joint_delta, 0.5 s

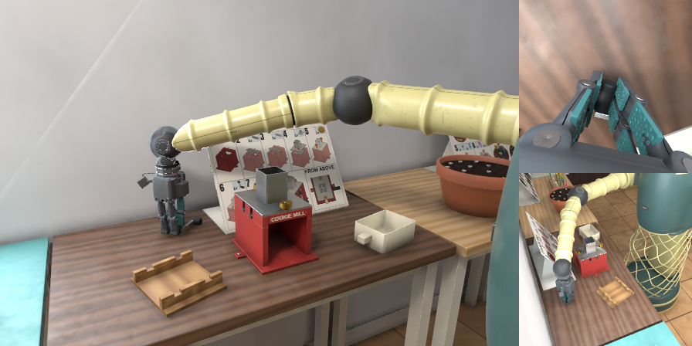R joints 94 -1 68 52 108 76 21, 918 158 20, 0 1 -100, 47 -88 -1, 20. Torso joints 583. Base. Camera 57 620 469, 71 -64 -30, -67 -74 -1

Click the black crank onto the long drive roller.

R560524508546529529683480 B500500500
